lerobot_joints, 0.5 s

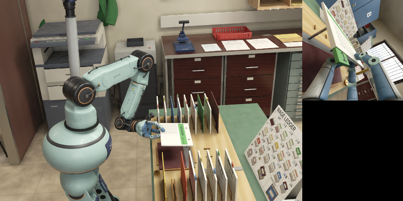R joints -38 74 133 80 -103 85, 370 3 135, 80 -60 7, -53 -64 55, 1, tips 0 -7 146, 10 6 147, -6 1 145. Torso joints 321. Base. Camera 309 -1528 1058, 1 90 -44, 100 -4 -5
{"j1.pos": -38.4, "j2.pos": 74.0, "j3.pos": 132.8, "j4.pos": 80.5, "j5.pos": -102.8, "j6.pos": 85.3, "grip.pos": 0, "thumb_x.pos": 0.0, "thumb_y.pos": -6.9, "thumb_z.pos": 145.9, "index_x.pos": 10.5, "index_y.pos": 6.4, "index_z.pos": 147.2, "middle_x.pos": -5.7, "middle_y.pos": 1.2, "middle_z.pos": 144.9, "t1.pos": 321.3, "forward.pos": 0.0, "left.pos": 0.0, "turn_left.pos": 0.0}

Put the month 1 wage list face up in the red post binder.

{"j1.pos": -38.3, "j2.pos": 76.0, "j3.pos": 131.0, "j4.pos": 80.4, "j5.pos": -103.0, "j6.pos": 85.7, "grip.pos": 17, "thumb_x.pos": 0.0, "thumb_y.pos": 14.3, "thumb_z.pos": 131.7, "index_x.pos": -19.4, "index_y.pos": -11.3, "index_z.pos": 123.5, "middle_x.pos": 20.3, "middle_y.pos": -11.9, "middle_z.pos": 123.7, "t1.pos": 321.3, "forward.pos": -0.2, "left.pos": -0.2, "turn_left.pos": 0.0}
